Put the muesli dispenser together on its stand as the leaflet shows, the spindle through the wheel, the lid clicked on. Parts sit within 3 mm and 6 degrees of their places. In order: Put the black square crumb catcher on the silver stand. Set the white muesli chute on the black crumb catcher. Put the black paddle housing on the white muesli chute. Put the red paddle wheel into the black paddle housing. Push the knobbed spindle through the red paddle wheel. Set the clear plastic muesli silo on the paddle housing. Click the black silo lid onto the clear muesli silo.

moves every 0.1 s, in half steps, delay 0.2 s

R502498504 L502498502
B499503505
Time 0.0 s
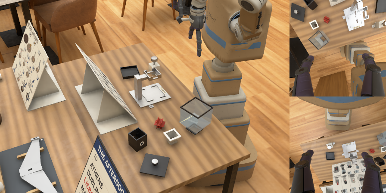C538 R537689659500600500514500401126t500426646i500574647e560623713 L550693586500600500486500599126t500575646i500426647e597626557

B495512518
B490524534
L508498495 B486533548
B483539558
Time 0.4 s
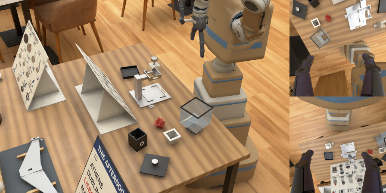C538 R540689652501600500520500402126t500426646i500574647e561623705 L557692579501600500480501598126t500575646i500426647e606627552

B481543564
B482541561
B485535552
B488528541
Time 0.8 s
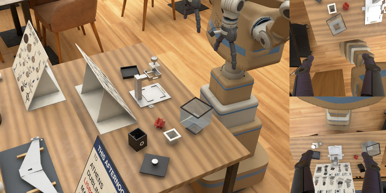C538 R556689623500600501537501407126t500426646i500574647e566623681 L586693554500600501463499593126t500575646i500426647e637627538

B493516524
hold
hold
hold
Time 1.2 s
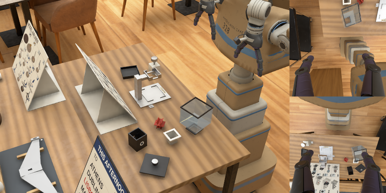C538 R564689613500600500544500410126t500426646i500574647e568623671 L599693547500600500456500590126t500575646i500426647e651626534

hold
hold
hold
R500498504
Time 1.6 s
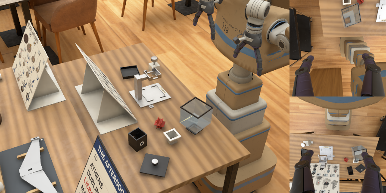C538 R564689613500600500544500410126t500426646i500574647e569623671 L599693546500600500456500590126t500575646i500426647e652627534

hold
hold
hold
R478502520496492500500
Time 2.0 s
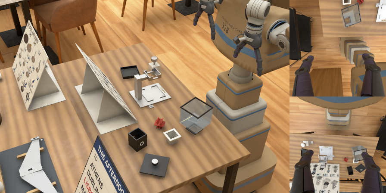C538 R564689613500600500544500410126t500426646i500574647e569623671 L599693547500600500456500590126t500575646i500426647e652626534

R451508540492482499500
R434522554490476497500e426500572
R427534558488474499500
R425544560486472501500
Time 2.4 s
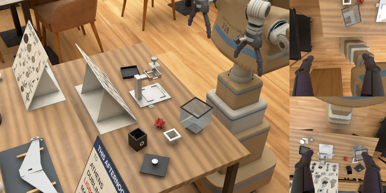C538 R555692619502600496553495416126t500426646i500574647e559623681 L599693547500600500456500590126t500575646i500426647e652626534

R428546556486472501500
R428550556488472501500
R428550556488472501500
R428552556486472503500
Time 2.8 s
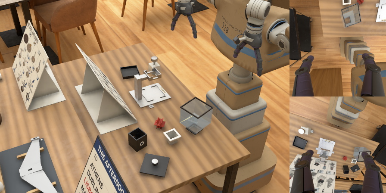C538 R539703631504599486570487430126t500426646i500574647e543628698 L599693547500600500456500590126t500575646i500426647e652627534

R430554556486472503500
R432554554486472505500e471540561
R430556554486472505500e477540556
R432556554487472507500e474546552
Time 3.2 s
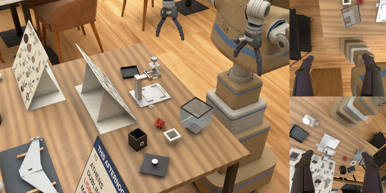C538 R525713641506597478582482445126t500426646i500574647e536635710 L599693547500600500456500590126t500575646i500426647e652627534

R432556552487474507500e468562553
R432558552485474507500e470570549
R432560552487474507500e476572544
R434560552487474509500e483562536
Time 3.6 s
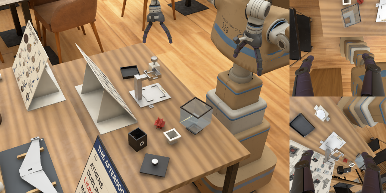C538 R508728653508594467593481468126t500426646i500574647e529650725 L599693547500600500456500590126t500575646i500426647e652627534

R436562549485474509500e484562527
R436562547485474511500e486560519
R436564549485474511500e487556509
R436566549485474511500e486554499
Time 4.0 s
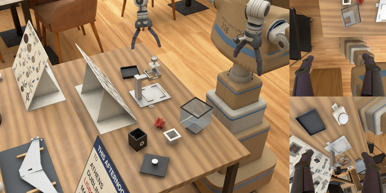C538 R493741664510591459598484489126t500426646i500574647e525663731 L599692547500600500456500590126t500575646i500426647e652627534

R438564545485476513500e485556487
R441568543485476513500
R443570541485476513500
R453566534485478513500
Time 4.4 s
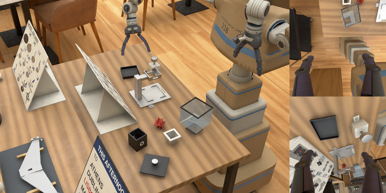C538 R480756674512586451599491509126t500426646i500574647e522675730 L599692547500600500456500590126t500575646i500426647e652627534

R466554523487484511500
R483532511493492507500
R496508500498498504500
hold
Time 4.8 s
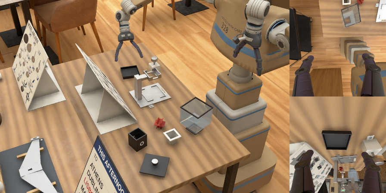C538 R471769680513583445598499522126t500426646i500574647e519686723 L598692547500600500456500590126t500575646i500426647e652627534

hold
hold
hold
R504494500
R506492500
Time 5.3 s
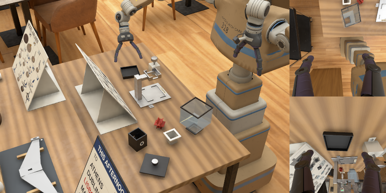C538 R471769679512583445598500522126t500426646i500574647e519686723 L599693547500600500456500590126t500575646i500426647e652627534

hold
hold
R504496498
hold
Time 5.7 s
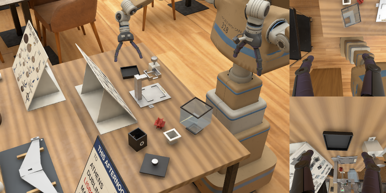C538 R472768679512583445598500522126t500426646i500574647e519685724 L599693547500600500456500590126t500575646i500426647e652627534

R504504496t500505500i500495500
R507524489
R509542483
R508550479t500503500i500498500
R508550481t500506502i500490503
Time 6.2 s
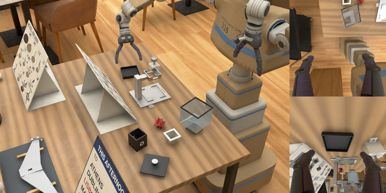C538 R472773677513583445598500522121t500430646i500569647e519689722 L599692547500600500456500590126t500575646i500426647e652627534

R507540485t500502500i500499500
R505528490t500508502i500486503
R505518494t500498499i500502499
R504508498t500508502i500487502
